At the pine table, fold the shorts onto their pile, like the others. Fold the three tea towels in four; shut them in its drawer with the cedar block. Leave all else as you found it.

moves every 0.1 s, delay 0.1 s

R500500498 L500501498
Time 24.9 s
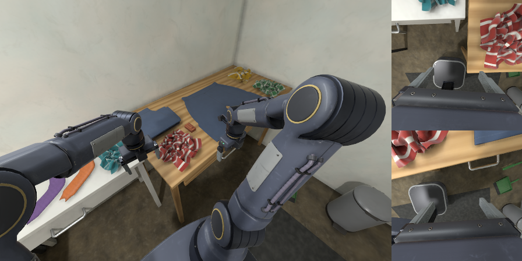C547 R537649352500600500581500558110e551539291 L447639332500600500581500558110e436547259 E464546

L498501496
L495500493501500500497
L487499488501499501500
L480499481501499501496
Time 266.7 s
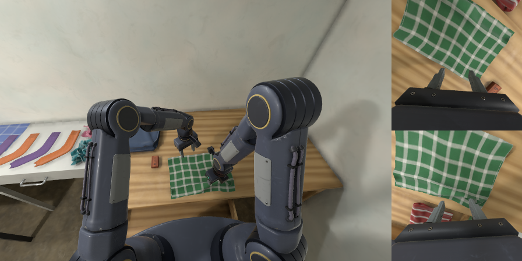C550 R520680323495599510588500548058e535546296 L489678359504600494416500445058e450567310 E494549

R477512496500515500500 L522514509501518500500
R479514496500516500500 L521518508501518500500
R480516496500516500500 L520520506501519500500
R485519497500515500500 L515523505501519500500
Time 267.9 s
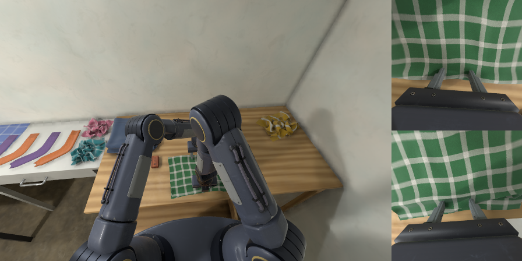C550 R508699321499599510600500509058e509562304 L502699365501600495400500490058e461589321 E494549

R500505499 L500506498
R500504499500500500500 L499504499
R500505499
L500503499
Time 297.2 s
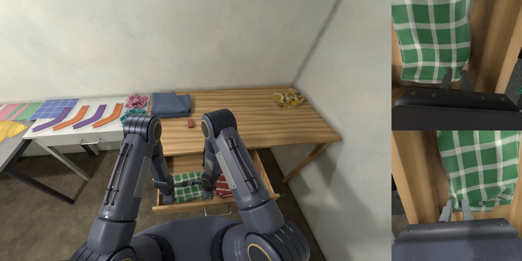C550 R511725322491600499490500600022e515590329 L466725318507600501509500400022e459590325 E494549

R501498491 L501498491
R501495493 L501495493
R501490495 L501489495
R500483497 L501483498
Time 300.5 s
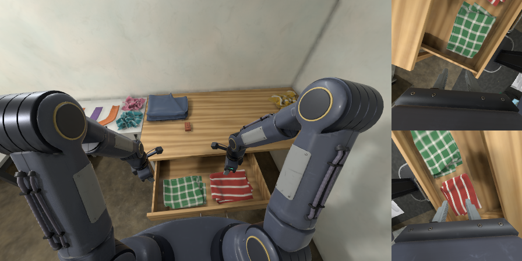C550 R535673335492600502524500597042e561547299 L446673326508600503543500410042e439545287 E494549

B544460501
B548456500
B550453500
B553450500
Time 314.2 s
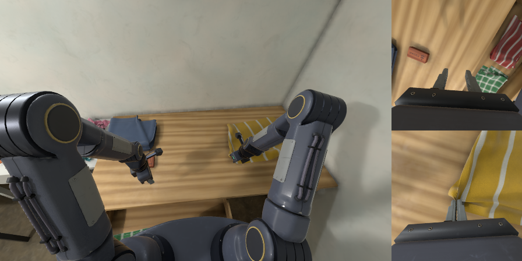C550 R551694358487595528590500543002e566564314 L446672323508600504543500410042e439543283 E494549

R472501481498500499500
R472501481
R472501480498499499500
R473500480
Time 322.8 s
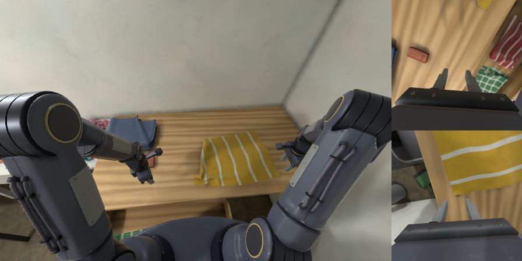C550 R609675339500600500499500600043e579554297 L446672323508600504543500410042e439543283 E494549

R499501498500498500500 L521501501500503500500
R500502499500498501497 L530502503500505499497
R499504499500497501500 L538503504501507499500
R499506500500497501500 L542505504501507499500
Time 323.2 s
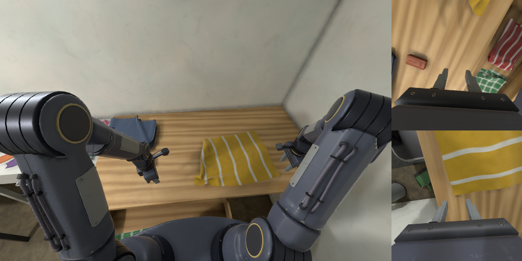C550 R609675339499600500497500600042e580554297 L455673324508600503538500408042e445544285 E494549

R498508500500496501500 L545507505500508500500
R498509500500496501496 L544509505500508499497
R497510501500496501500 L543511506501509499500
R496512501500496501500 L543512506501509499500
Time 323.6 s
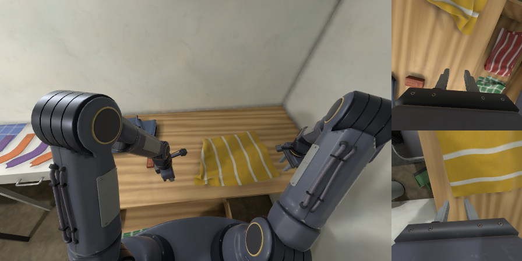C550 R608678339498600499491500600036e581557299 L474676326509600502528500404036e456548289 E494549

R497513501501496501500 L541513505500508499500
R497513501501496501500 L537514505500507499500e526521517
R497513501500496501500 L532516505500506499500
R496514502500496501500 L529518505501505500500
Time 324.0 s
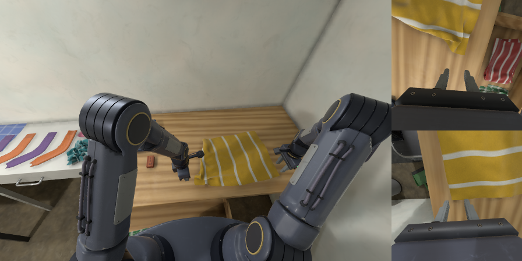C550 R607683340496600500485500599036e583560302 L490681329510599501516500401036e468554294 E494549

R496517502500496500500 L525522504501504500500
R495519501500496500500e499519520 L522524503500505500500
R497521500500497500500 L514525502500504499500
R498521500500498501500 L508525501500503499500
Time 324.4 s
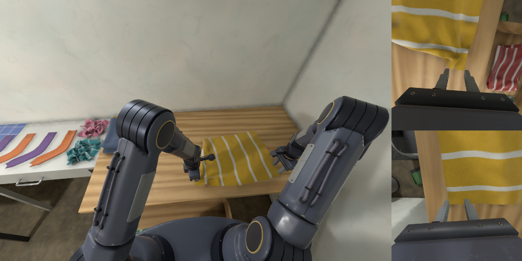C550 R605689341495600499480500598036e584564305 L499689331510600501511500401036e474560297 E494549

R499520499 L502522499
R499517499 L500517499
R499513498 L499512499
R499509499 L499509499
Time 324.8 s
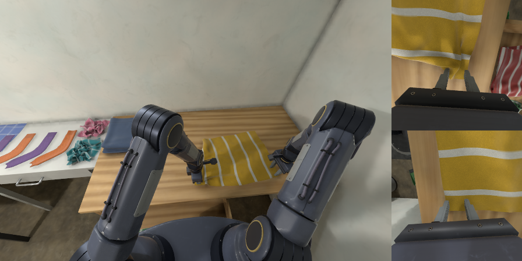C550 R605698342494600499479500598036e587571309 L502698331510599500508500400036e477568303 E494549

R499505499 L499506499
R499504499 L499505499501500500497
R500503498500500500497
R500504498500500500508 L499504498
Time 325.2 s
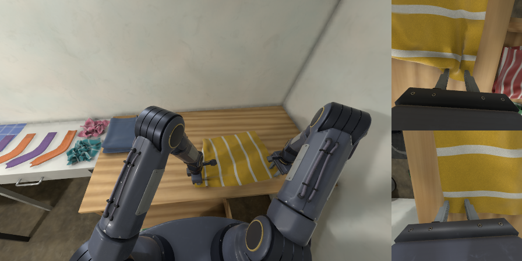C550 R605700342495600499479500598036e587572310 L502700332510599501508500400036e478569304 E494549

hold
hold
L499504499
R499504499500500500514
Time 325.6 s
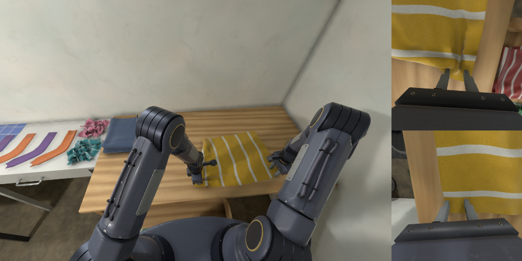C550 R605700342495600499479500598035e587572310 L502700332510599501508500400033e478569304 E494549

hold
R499504497500500500490
R499504497500500500490
R499504497500500500490
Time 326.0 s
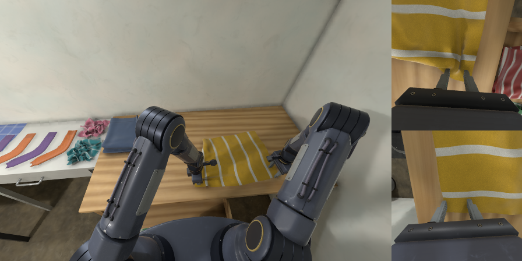C550 R605700343495600499479500598048e587572310 L502700332510599501508500400033e478569304 E494549

L499504499500500500495
hold
R499503498500500501490
hold
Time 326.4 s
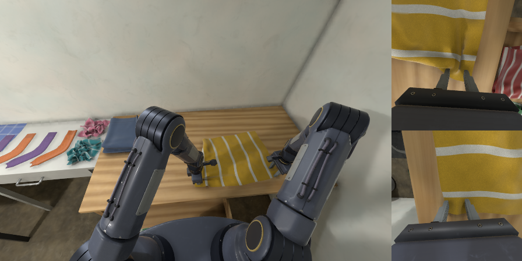C550 R605700342495600499479500598032e587572310 L502700332510599501508500400029e478569304 E494549

hold
hold
R499503498500500500493 L499504498500500500493
hold
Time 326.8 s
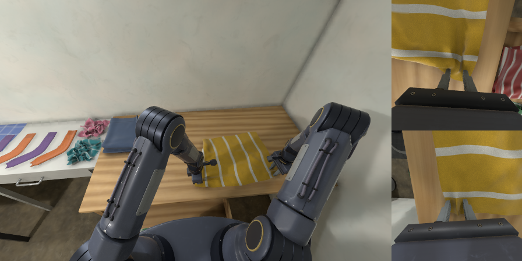C550 R605700342495600499479500598022e587572310 L502700332510599501508500400023e478569304 E494549

hold
hold
R499503498500500500494 L499504498500500500493
hold
R498503498500500500494 L499504498500500500494
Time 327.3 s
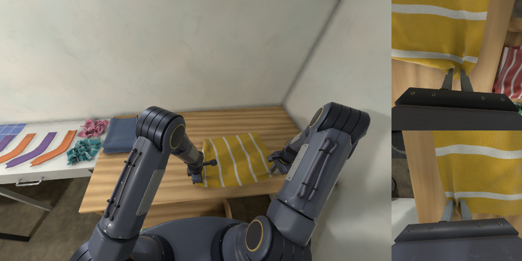C550 R605700342495600499479500598017e587572310 L502700332510599501508500400017e478569304 E494549

hold
R499503498500499500496 L499504498500500500496
hold
R499503498500500501500
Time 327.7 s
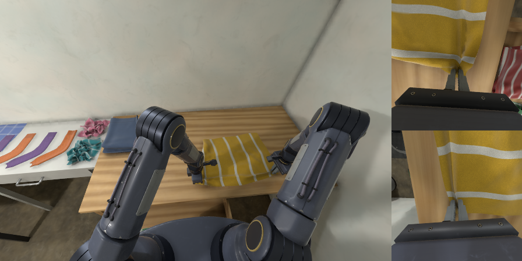C550 R605700342495600499478500598006e587572310 L502700332510599501508500400006e478569304 E494549

R499503498500500501495
hold
R498503498500500500500
hold
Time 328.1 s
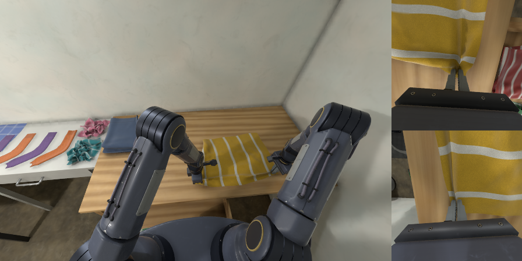C550 R605700342495600499478500598002e587572310 L502700332510599501508500400006e478569304 E494549

hold
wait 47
R499500499 L499500499
R499495499500501500500 L499496499
R499486499500502500500 L500487500500500499495
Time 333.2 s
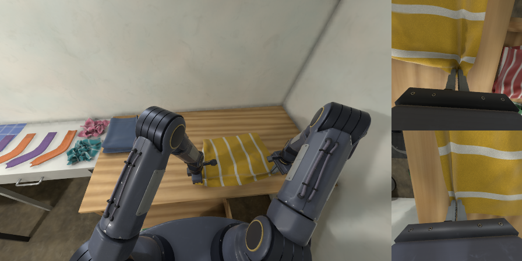C550 R605699342495600499479500598002e587571309 L502699331510600501508500400005e478568303 E494549

R498477499500502500500 L500478500
R498471500500502500500 L500471501500499500500
R498468500500503500500 L499469502
R498466501500504500500e486485495 L500467502500499500500
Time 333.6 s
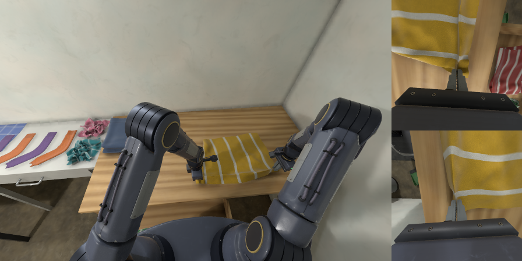C550 R605688342495600499482500598002e584563305 L502689332510599501509500400002e475561298 E494549

R498465502500503500500e486486495 L499466503
R497464503501503500500e487486493 L498464504501499500500
R496463504502502501500 L496462505502500500500
R493462505502502501500 L494461505503500500500
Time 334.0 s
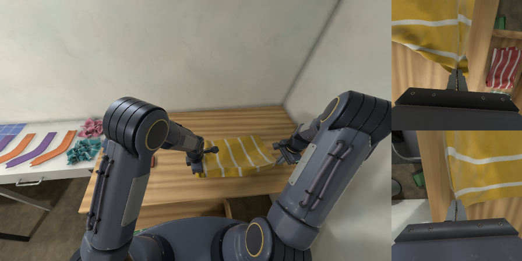C550 R604673344495600501486498599002e579555298 L501673334511599502510501400002e470552290 E494549

R491462506502501501500 L491462506503500501500e489487487
R490462506502501501500 L489464507502500501500e490489489
R489462507502501501500 L489463507502500500500
R487462506502502501500 L487463506502500500500
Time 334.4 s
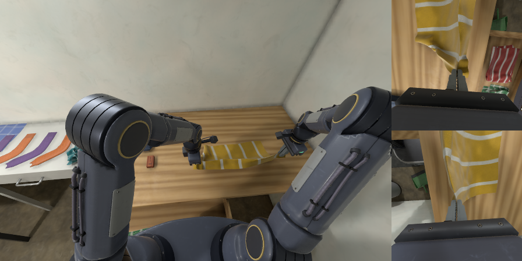C550 R601660347493600504488496599002e576549292 L498660337510599505510504401002e466546284 E494549

R485463505502502501500 L485464505503500501500
R485464503503501501500 L485464503503500501500
R484464502503501501500 L484463502503500500500
R483464500 L482464500502500500500
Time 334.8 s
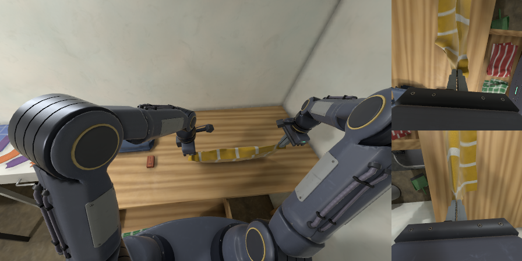C550 R595644349492599507489492599002e574543283 L493644340510599509509508401002e458540276 E494549

R481464498502501500500 L481465498502500500500
R479466497503500500500 L479467497503500501500
R477468496503500500500 L477468496503500501500
R475469496503500500500 L475470496503500500500
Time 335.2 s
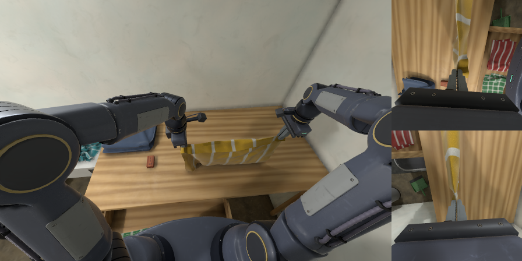C550 R586628349492599511490488599002e572539270 L484628340509599513509512401002e446536266 E494549

R473470496 L473471496503500500500
R471471496502500501500 L471472496
R471473496502500501500 L471473495502500501500
R473477495502500501500 L473477495502500501500
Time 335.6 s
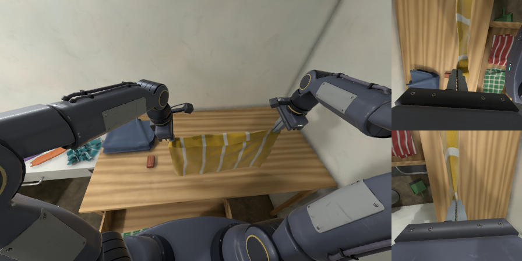C550 R575616348492599514491485598002e573537261 L473616339509598516509515402002e436534258 E494549

R476480495502500500500 L476481495502500500500
R482486496502500500500 L482486496
R489492497 L489492497501500500500
R495497498 L495497498
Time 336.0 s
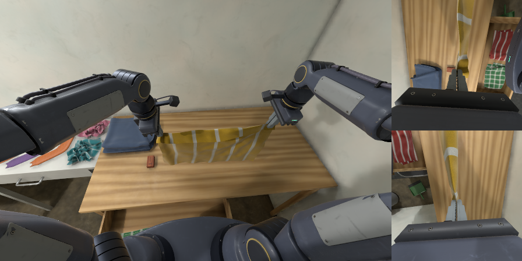C550 R568610347492598517490483598002e574537257 L465610338509598518509517402002e431534253 E494549

hold
hold
hold
hold
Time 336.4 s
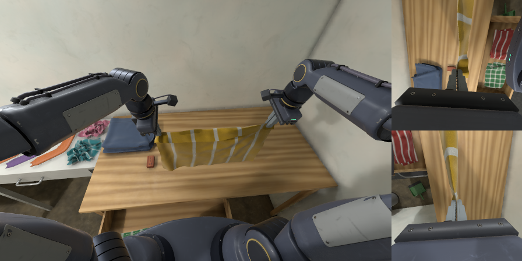C550 R568609347491598516490483598002e574537257 L464610338509598518509517402002e430534253 E494549

hold
L501500497
hold
hold
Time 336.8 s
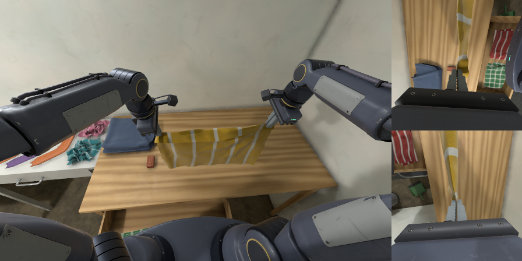C550 R568609347491598516490483598002e574537257 L465610338509598518509517402002e430534253 E494549

hold
hold
hold
hold
